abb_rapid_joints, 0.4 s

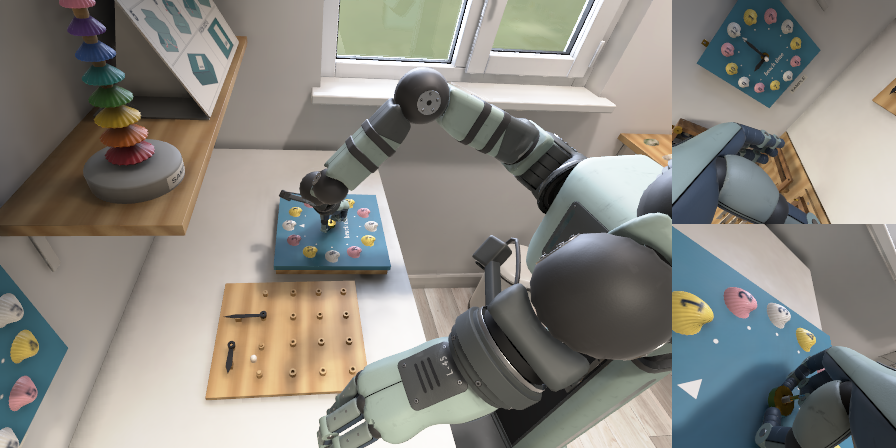R joints 120 10 6 86 55 -44 91, 452 -373 33, 0 5 -100, -67 -74 -4, 10, tips 15 23 91, 15 54 91, 5 38 52, -8 36 47. L joints 151 32 56 97 67 -18 -28, 527 194 334, 0 0 -100, -100 0 0, 81, tips 13 10 103, 18 -89 104, 3 -89 105, -11 -90 102. Torso joints 671. Base. Camera 615 303 672, -19 -72 -67, -98 19 7
T_ROB_R: MoveAbsJ [120.0,10.2,6.1,86.2,55.3,-44.4,91.3], vmax, fine, tool0;
T_ROB_R: g_MoveTo 9.9;
T_ROB_R: Set_thumb [15.0,23.2,91.0];
T_ROB_R: Set_index [14.7,53.5,91.4];
T_ROB_R: Set_middle [5.3,38.0,52.3];
T_ROB_R: Set_ring [-8.3,36.1,47.1];
T_ROB_L: MoveAbsJ [151.3,32.4,56.0,96.5,67.4,-17.8,-28.4], vmax, fine, tool0;
T_ROB_L: g_MoveTo 80.6;
T_ROB_L: Set_thumb [12.6,10.3,103.3];
T_ROB_L: Set_index [17.7,-89.0,104.3];
T_ROB_L: Set_middle [3.4,-89.5,105.3];
T_ROB_L: Set_ring [-10.6,-90.1,102.1];
Set_torso [671.5];
Set_base [0.0,0.0,0.0];

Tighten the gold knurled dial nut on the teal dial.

T_ROB_R: MoveAbsJ [109.5,12.6,4.0,62.6,65.0,-73.8,104.6], vmax, fine, tool0;
T_ROB_R: g_MoveTo 0.0;
T_ROB_R: Set_thumb [15.8,32.3,86.9];
T_ROB_R: Set_index [16.2,44.8,87.7];
T_ROB_R: Set_middle [5.4,38.0,52.2];
T_ROB_R: Set_ring [-8.2,35.7,47.4];
T_ROB_L: MoveAbsJ [151.3,32.5,56.0,96.7,67.4,-17.8,-28.4], vmax, fine, tool0;
Set_base [0.0,0.1,0.0];
